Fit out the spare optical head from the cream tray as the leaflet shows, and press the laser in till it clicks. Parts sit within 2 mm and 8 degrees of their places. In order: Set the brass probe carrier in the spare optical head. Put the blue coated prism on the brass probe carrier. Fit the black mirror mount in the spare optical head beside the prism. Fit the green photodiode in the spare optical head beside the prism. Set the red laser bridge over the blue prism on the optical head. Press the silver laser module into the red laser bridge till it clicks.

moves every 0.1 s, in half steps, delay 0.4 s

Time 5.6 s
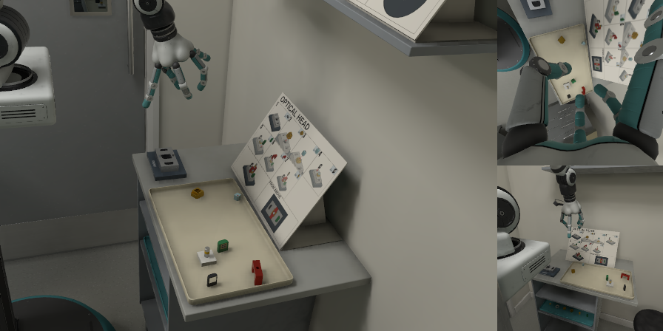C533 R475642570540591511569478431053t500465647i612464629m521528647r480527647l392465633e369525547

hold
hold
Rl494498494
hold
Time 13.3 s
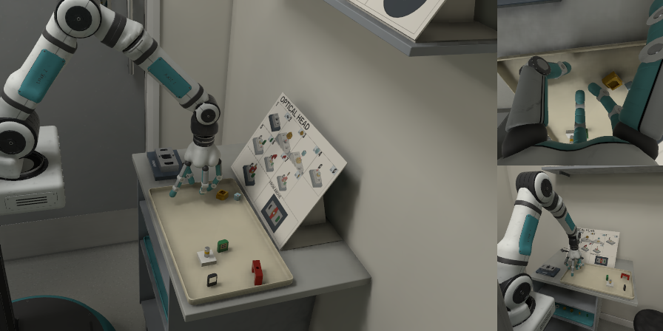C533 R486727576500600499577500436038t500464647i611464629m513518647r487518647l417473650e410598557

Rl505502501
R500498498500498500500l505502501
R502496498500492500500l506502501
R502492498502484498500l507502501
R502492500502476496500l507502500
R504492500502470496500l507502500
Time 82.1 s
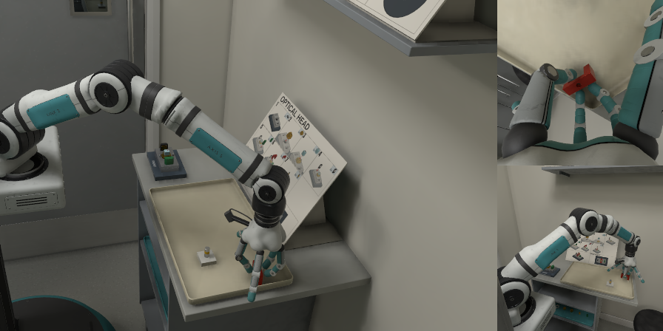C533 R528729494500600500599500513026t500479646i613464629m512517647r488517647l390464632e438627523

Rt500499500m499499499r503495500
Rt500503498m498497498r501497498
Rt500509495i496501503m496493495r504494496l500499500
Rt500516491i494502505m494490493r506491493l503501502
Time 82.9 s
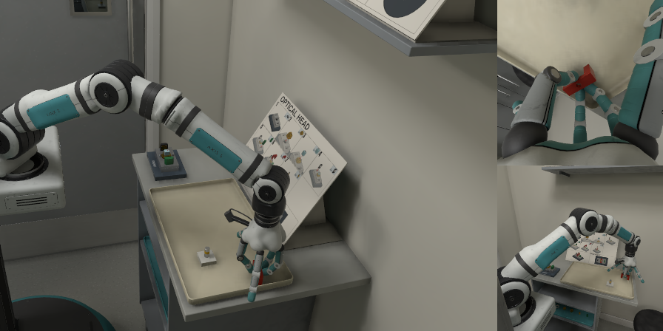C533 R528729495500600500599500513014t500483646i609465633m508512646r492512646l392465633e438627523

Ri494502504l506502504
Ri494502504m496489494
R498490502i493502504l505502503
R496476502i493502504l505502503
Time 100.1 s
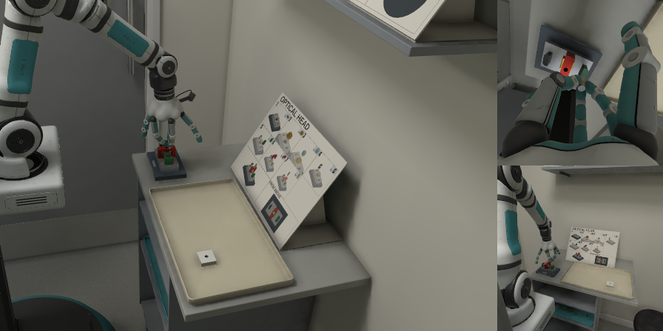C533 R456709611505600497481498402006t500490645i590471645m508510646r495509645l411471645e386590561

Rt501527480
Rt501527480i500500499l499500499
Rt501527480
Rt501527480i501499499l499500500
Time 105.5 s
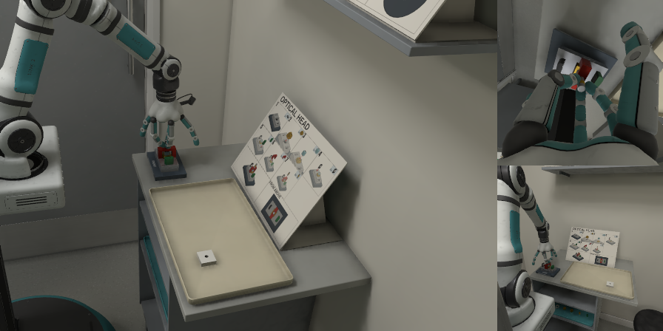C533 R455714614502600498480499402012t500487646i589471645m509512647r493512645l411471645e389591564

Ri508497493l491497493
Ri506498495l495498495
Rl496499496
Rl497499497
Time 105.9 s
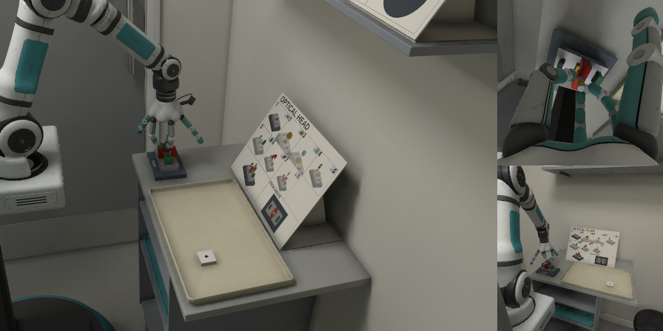C533 R455714614502600498480499402031t500477646i605466636m514519646r487519646l395466637e389591564

hold
hold
hold
R500486498t500496500m502503500r498503500
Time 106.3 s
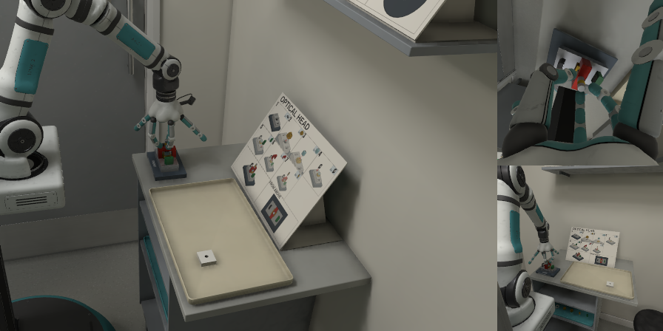C533 R455714614502600498480499402030t500477646i613463629m514519647r487519646l389464631e389591564

R498470498t500493500m504506500r496506500
R498448496504500494500t500490500m506508500r494508500
R496432494510500488500t500489500m507509500r493510500
R492424492521500476500t500488500m507510500r492510500
R492424490531500465500t500490500m507509500r493509500
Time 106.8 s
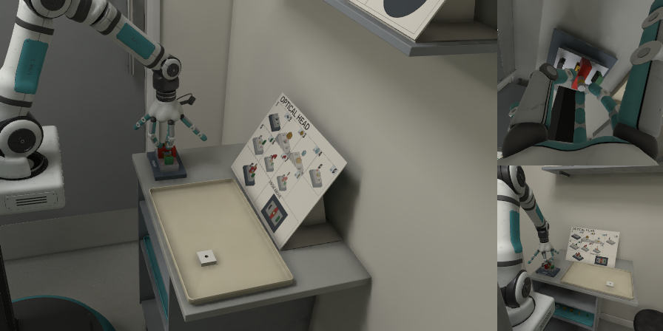C533 R455711614502600498480499402035t500474646i613463629m515521647r485521646l387463629e388591563

R490428490533498463500
R492436492527498469500
R496452496516500482500
R500468498508500492500
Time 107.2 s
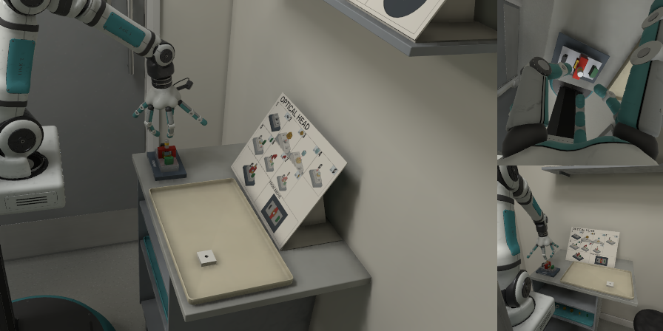C533 R455698614516598510481513403059t500462646i613463629m522530647r478530646l387463629e371587550

R502484498
R502494498
hold
hold
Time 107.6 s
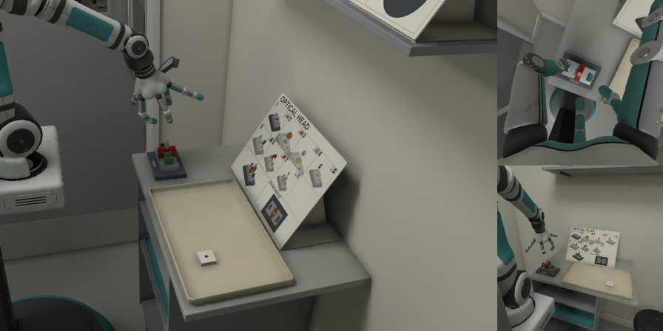C533 R454685613534590526486532406070t500457646i613463629m526535647r475534646l387463629e358587540

hold
hold
hold
hold
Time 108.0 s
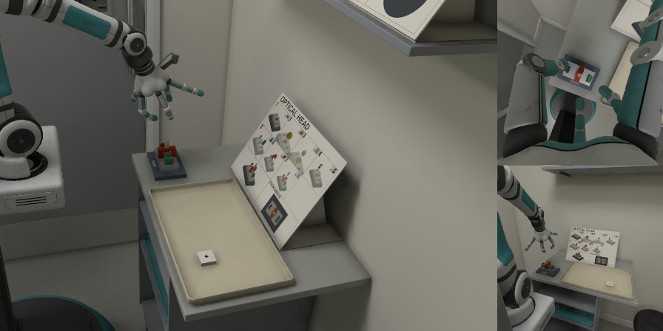C533 R454684613535590526486533407070t500457646i613463629m526535647r475535646l387463629e358587540

hold
hold
hold
hold
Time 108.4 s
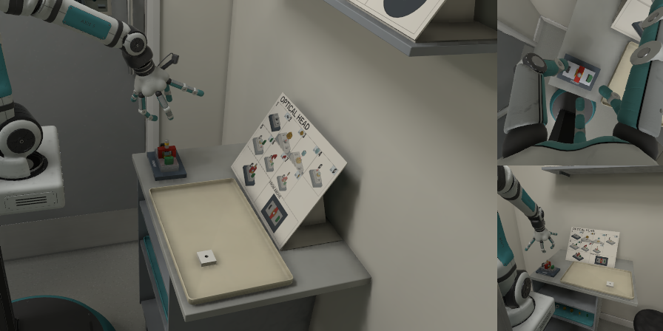C533 R454684613535590526486533407070t500457646i613463629m526535647r475535646l387463629e358587540

hold
hold
hold
hold
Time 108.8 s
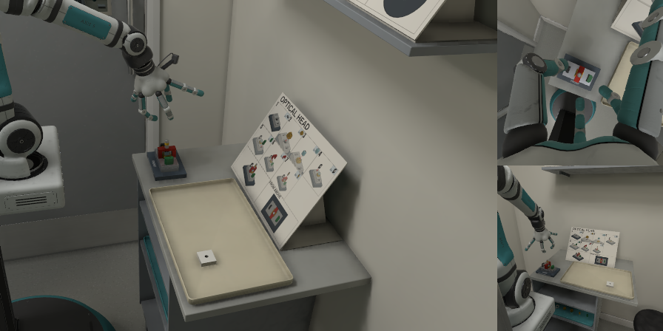C533 R454684613535590526486533407070t500457646i613463629m526535647r475535646l387463629e358587540

done
